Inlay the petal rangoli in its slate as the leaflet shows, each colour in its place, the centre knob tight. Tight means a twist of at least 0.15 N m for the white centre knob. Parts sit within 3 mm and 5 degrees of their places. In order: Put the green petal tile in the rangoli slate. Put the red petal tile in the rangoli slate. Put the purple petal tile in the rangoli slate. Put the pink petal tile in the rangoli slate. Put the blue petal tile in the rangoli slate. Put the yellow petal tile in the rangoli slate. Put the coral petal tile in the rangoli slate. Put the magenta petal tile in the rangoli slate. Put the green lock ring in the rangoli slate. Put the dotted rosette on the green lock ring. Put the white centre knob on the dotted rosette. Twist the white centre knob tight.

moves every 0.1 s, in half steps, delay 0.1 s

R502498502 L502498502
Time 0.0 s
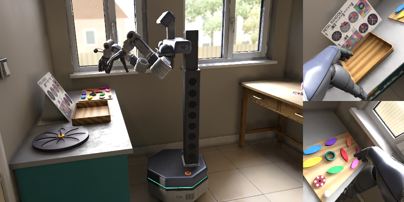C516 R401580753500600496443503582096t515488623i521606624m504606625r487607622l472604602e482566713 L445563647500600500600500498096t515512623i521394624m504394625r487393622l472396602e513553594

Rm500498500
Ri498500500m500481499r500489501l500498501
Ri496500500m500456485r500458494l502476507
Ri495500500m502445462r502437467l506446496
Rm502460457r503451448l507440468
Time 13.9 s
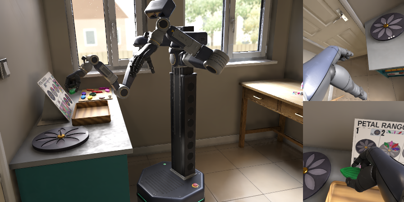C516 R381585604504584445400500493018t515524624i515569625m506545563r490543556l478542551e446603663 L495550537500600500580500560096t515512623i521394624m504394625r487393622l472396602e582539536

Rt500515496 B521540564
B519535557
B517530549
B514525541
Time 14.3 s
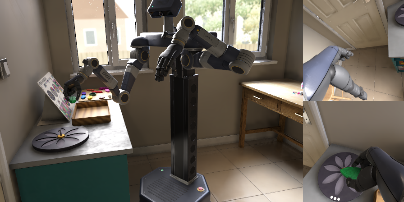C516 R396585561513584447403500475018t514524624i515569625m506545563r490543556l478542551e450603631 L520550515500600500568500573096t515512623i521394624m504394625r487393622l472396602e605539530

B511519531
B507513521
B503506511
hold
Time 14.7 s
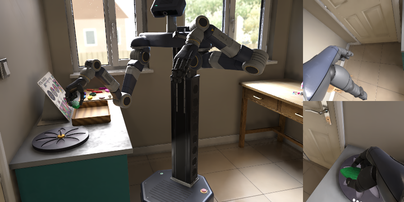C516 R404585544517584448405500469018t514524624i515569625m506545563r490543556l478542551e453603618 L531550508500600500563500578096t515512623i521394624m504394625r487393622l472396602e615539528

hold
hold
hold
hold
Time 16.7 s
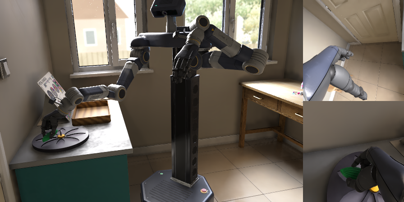C516 R368622531480592467414499551018t514524624i515569625m506545563r490543556l478542551e446585599 L531550508500600500563500578096t515512623i521394624m504394625r487393622l472396602e615539529

hold
Rt502515497
hold
hold
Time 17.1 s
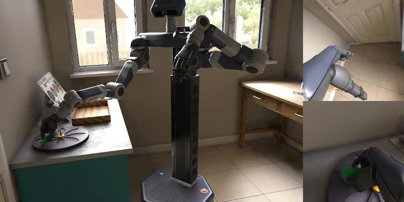C516 R367623531479592467415499553018t514524624i515569625m506545563r490543556l478542551e446583599 L531550508500600500563500578096t515512623i521394624m504394625r487393622l472396602e615539529

R502506504
R504514503498500502500
R504514501
R500508502498500500500
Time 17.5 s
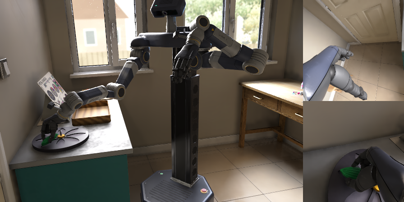C516 R368626531478592467415498553018t514524624i515569625m506545563r490543556l478542551e447585599 L531550508500600500563500578096t515512623i521394624m504394625r487393622l472396602e615539529

R498502498
R496500497
R496500497498500500500
R498502498496500502500
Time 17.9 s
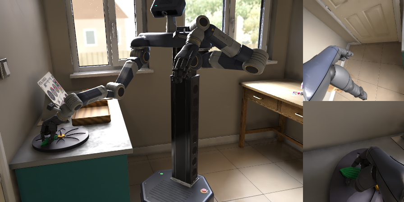C516 R367626530478591466415499553018t514524624i515569625m506545563r490543556l478542551e446583598 L531550508500600500563500578096t515512623i521394624m504394625r487393622l472396602e615539529

R500502502491500505500
R501502506485500508500
R501506508483500510500
R501506508483500510500t502512498i502489498
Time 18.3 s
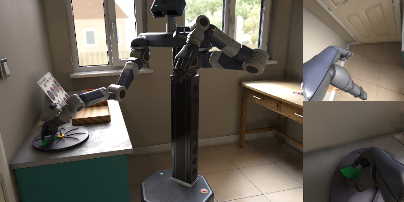C516 R367627530473587458415499553018t514523624i515568625m506545563r490543556l478542551e448590603 L531550508500600500563500578096t515512623i521394624m504394625r487393622l472396602e615539528

R501504506t501504499i501496499
R501502504t500499500i500501500
Rt499498500i499502500
Rt499497500i499503500
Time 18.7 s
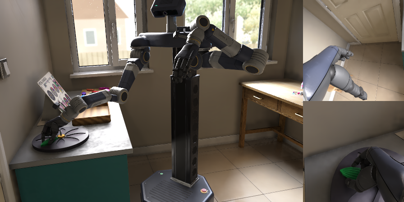C516 R367627530471584454415500553021t515522624i515570625m506545563r490543556l478542551e449592604 L531550508500600500563500578096t515512623i521394624m504394625r487393622l472396602e615539528

Rt499496500i500504500
Rt499492500i500506500m500499505r500498504l500498504
Rt500492500m500499506r500499504l500499503
Rt500492500m500500506r500498507l501498506
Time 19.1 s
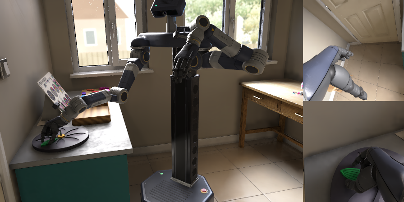C516 R367627530471584454415500553028t515517624i514576625m506544567r490541559l478540553e449592604 L531550508500600500563500578096t515512623i521394624m504394625r487393622l472396602e615539528

Rm500500506l500499503
R500490502m500500505r500499505l500500503
R501476504498500500500t499496500i501503500m500500504r500500502l500500502
R501448510i501504500m500500502r500500502
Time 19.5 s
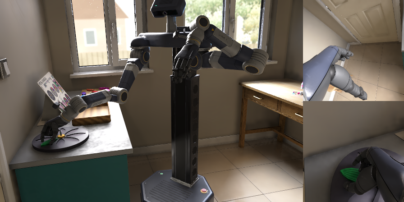C516 R367625530471584454415500553034t515512624i515578625m506544573r490540565l478540557e449592605 L531550508500600500563500578096t515512623i521394624m504394625r487393622l472396602e615539528

R503422520500502500500t499500500
R506410544500506500500t500501500l501500501
R509410571500508500500t500502500
R514422595500510500500
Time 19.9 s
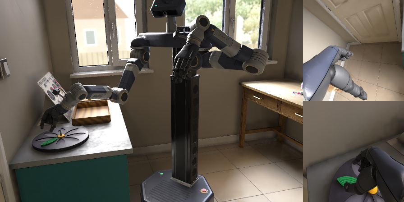C516 R369607539469584455417500556036t515512624i515581625m506544574r490540566l479539559e450594607 L531550508500600500563500578096t515512623i521394624m504394625r487393622l472396602e615539529

R514436609498512500500
R515450615500514500500
R515456619500516500500
R514464621500516500500e505526542
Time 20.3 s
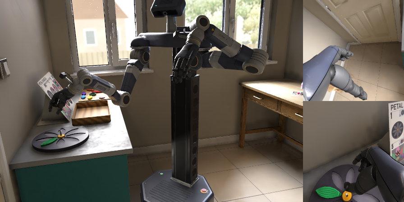C516 R372595563464583457423500564035t515512624i515581625m506544574r490540566l479540559e453601614 L531550508500600500563500578096t515512623i521394624m504394625r487393622l472396602e615539528

R514470623500514500500
R514474625500514500500
R512478625500516500500
R510482626500516500500
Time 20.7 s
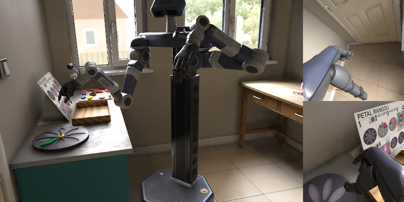C516 R375589590460583461430500572035t515512624i515581625m506544574r490540566l479540559e455606623 L531550508500600500563500578096t515512623i521394624m504394625r487393622l472396602e615539528

R510484626500516500500
R510486626500516502500
R510490628500516502500
R510492628500516500500
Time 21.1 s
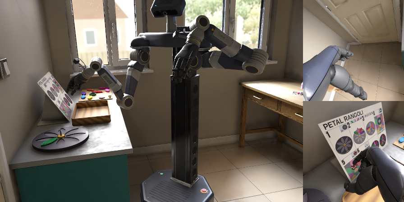C516 R377586617454582465439500579035t515512624i515581625m506544574r490540566l479540559e457610630 L531550508500600500563500578096t515512623i521394624m504394625r487393622l472396602e615539528

R510494626500516500500
R508496624500514500500
R508496624500514502500
R506498626500516502500
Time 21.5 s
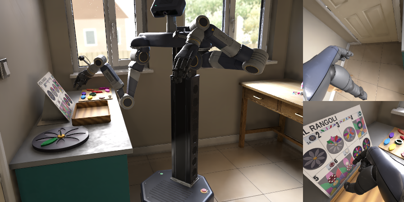C516 R379585644451582470448500585035t515512624i515581625m506544574r490540566l479540559e457611636 L531550508500600500563500578096t515512623i521394624m504394625r487393622l472396602e615539528

R506500626500516500500
R506502626500516500500
R504504625500516502500
R504506625500516502500e482498531
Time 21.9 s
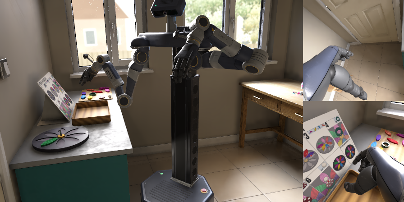C516 R380585672447581476458500591035t515512624i515581625m506544574r490540566l479540559e454611641 L531550508500600500563500578096t515512623i521394624m504394625r487393622l472396602e615539528

R504508625498516502500
R504510625500516502500
R502510625500516502500
R500514625500516502500
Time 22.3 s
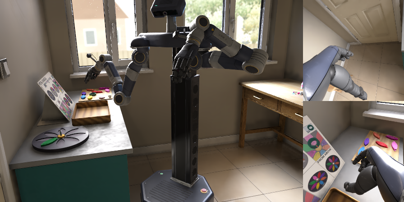C516 R381587699444581481469500595035t515512624i515581625m506544574r490540566l479540559e448608648 L531550509500600500563500578096t515512623i521394624m504394625r487393622l472396602e615539528

R500516623500516502500
R500518623500516502500
R500520623500514502500
R498522623500514502500
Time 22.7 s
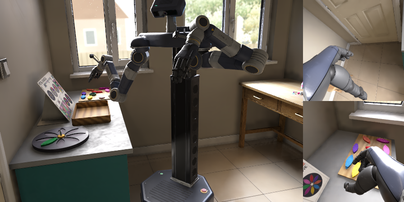C516 R380591727441580487479501598035t515512624i515581625m506544574r490540566l479540559e441604657 L531550509500600500563500578096t515512623i521394624m504394625r487393622l472396602e615539528

R497526621502516502500
R495530620502516500500
R495532620500516500500
R495538618500516502500
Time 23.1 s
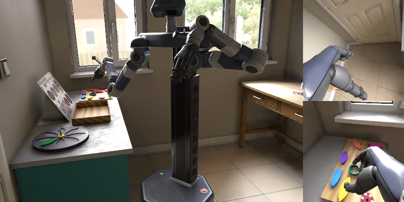C516 R379597753440580493490501599035t515512624i515581625m506544574r490540566l479540559e436598668 L531550509500600500563500578096t515512623i521394624m504394625r487393622l472396602e615539528

R495544616502516502500
R494552610502514502500
R493562604502514502500
R493570588502512502500
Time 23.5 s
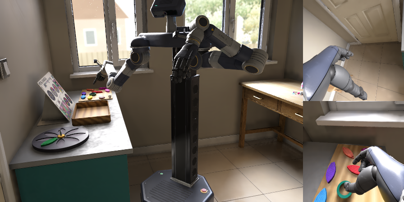C516 R378609778439579499500501600035t515513624i515581625m506544574r490540566l479540559e434590681 L531550509500600500563500578096t515512623i521394624m504394625r487393622l472396602e615539528

R494574565502510500500
R495564539
R498546516
R498524502
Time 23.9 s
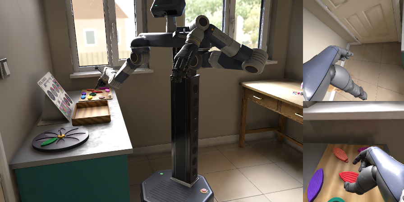C516 R378622788439579502504500600035t515513624i515581625m506544574r490540566l479540559e436587688 L531549509500600500563500578096t515512623i521394624m504394625r487393622l472396602e615539528

R500508498500502500500
R500500498
hold
hold
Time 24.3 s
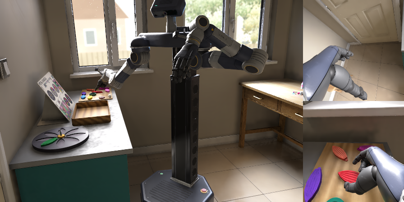C516 R377624788439579503505500600035t515513624i515581625m506544574r490540566l479540559e437588688 L531549509500600500563500578096t515512623i521394624m504394625r487393622l472396602e615539528

hold
hold
R502500498
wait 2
R502498500
hold
R500500498
R490506497500498502500
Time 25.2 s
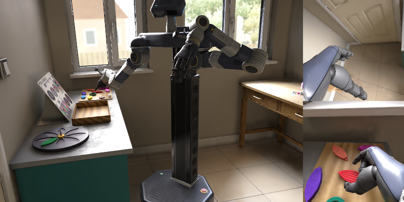C516 R377624788439579503505500600035t515513624i515581625m506544574r490540566l479540559e436588687 L531549509500600500563500578096t515512623i521394624m504394625r487393622l472396602e615539528

R483510496
R490512499500498502500
R498512500
R502514502
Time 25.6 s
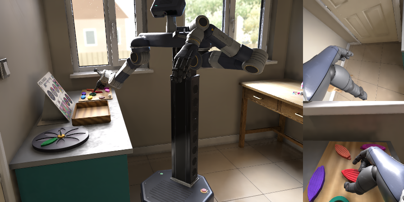C516 R375626787438578502503500600035t515513624i515581625m506544574r490540566l479540559e437588688 L531549509500600500563500578096t515512623i521394624m504394625r487393622l472396602e615539528

R504514499t500506500i499494500
R504510499t500512500i499488500
R502504502t500512500i500488500
Rt500503500i500496500
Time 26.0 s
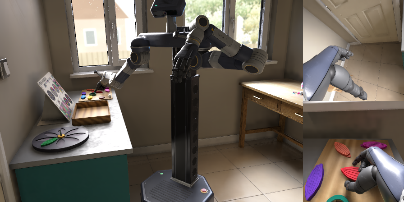C516 R375629787438578502503500600023t515520624i515573625m506544574r490540566l479540559e437588688 L531549509500600500563500578096t515512623i521394624m504394625r487393622l472396602e615539528

Rt501503499i501496499m500500499r500500499
Rt501509498i502490498m500500497r500500497l500500498
Rt501514497i502486497
R502496500m500500497r500500497l501500497
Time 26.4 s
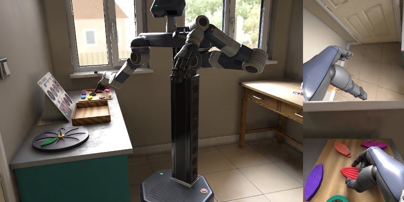C516 R375629787438578502503500600018t515523624i516569625m506544572r490540564l479540558e437588688 L531549509500600500563500578096t515512623i521394624m504394625r487393622l472396602e615539528

R502484498t501515497i501486497m500500497r500500497
R500468488m500500497r500500497l501500498
R499454462502504498500m500500497r500500497l500500498
R500446434499508496500m500500497r500500497l500500498
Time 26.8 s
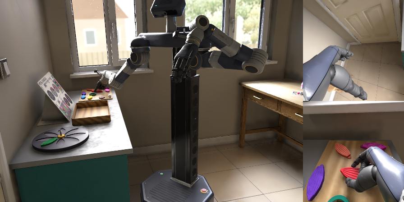C516 R375624785438578502504500600018t515524624i515569625m506544568r490540561l479540555e436590683 L531549509500600500563500578096t515512623i521394624m504394625r487393622l472396602e615539528

R498446407499508494500
R496448394499510494500i502485496m500500497r500501498l500501498
R496450388499510494500
R497454385497510494500
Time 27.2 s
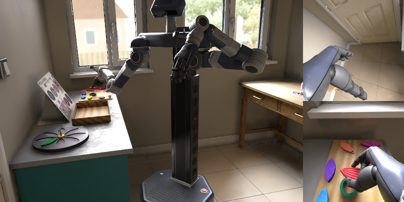C516 R374613765442581507511499599018t515524624i515569625m506544565r491540558l479540552e435597666 L531550509500600500563500578096t515512623i521394624m504394625r487393622l472396602e615539528

R497458385497512492500m500501498r499501499l500501499
R497458385497512492500
R495458384497510494500
R495462384497510492500r500501499
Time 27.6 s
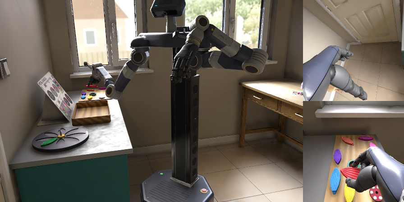C516 R373604740446584511520500598018t515524624i515569625m506545562r490541557l478541551e436601651 L531550509500600500563500578096t515512623i521394624m504394625r487393622l472396602e615539528

R495462384497512492500e506504455
R495462384497512492500
R497464383497510492500
R495464384497510492500
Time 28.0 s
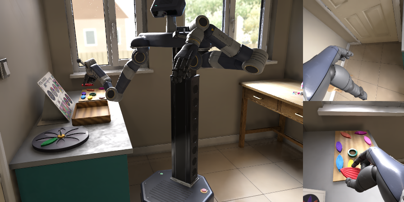C516 R372596714452586515528500596018t515524624i515569625m506545562r490542556l478542551e437601641 L531550509500600500563500578096t515512623i521394624m504394625r487393622l472396602e615539528

R495464384497512494500
R496466388497512494500
R497470398497510492500
R497476416497508494500e488474453
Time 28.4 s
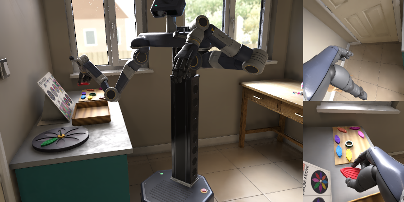C516 R371588690456588518537500593018t515524624i515569625m506545562r490542556l478542551e435598632 L531550508500600500563500578096t515512623i521394624m504394625r487393622l472396602e615539528

R497482442498506496500e492474453
R498490466e495480462
R500496486e497490480
hold
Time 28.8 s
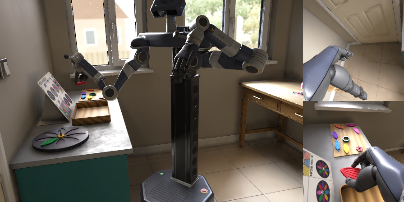C516 R371585678459589518540500592018t515524624i515569625m506545562r490542556l478542551e434594624 L531550508500600500563500578096t515512623i521394624m504394625r487393622l472396602e615539528

hold
hold
hold
B502502500
B507508500
